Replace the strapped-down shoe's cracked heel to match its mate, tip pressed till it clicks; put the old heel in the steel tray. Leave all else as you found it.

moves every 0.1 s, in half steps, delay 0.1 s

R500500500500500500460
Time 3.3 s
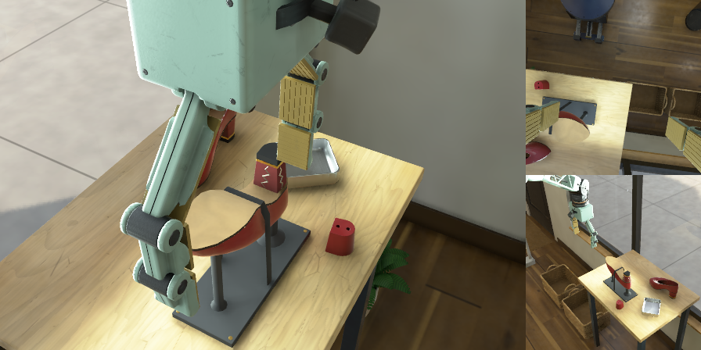C541 R495589337500600500450500413176e597447326

R501500510500502500460
R504500524500508500460
R508508551500524500460
R510520579500544500460
R514530601500562500460
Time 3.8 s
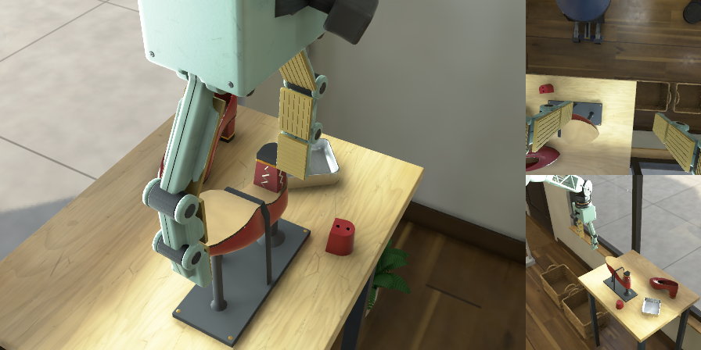C541 R496591347500600500436500423128e597447331

R515534608500574500460
R516534609500578500460
R515536608501580501460
R514538609503580500468
R515536608503578500500
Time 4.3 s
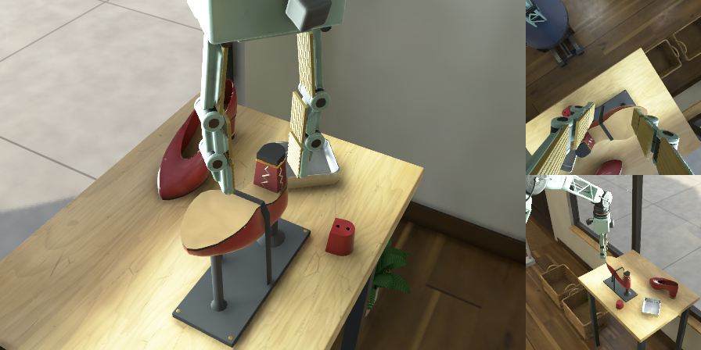C541 R500600375500600499402500482055e595452347

R515538608503578500500
R516538606503578500500
R512536596503568500500
R510534582503550500500
R507528560504532499500
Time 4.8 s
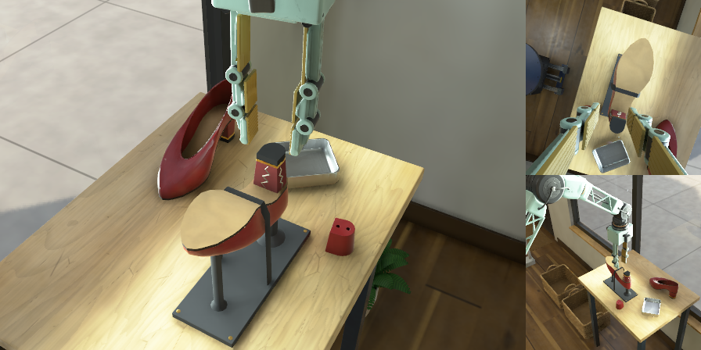C541 R504610400500600498410501543052e593459362

R505520540506518500500
R501512518
hold
R500500500
hold
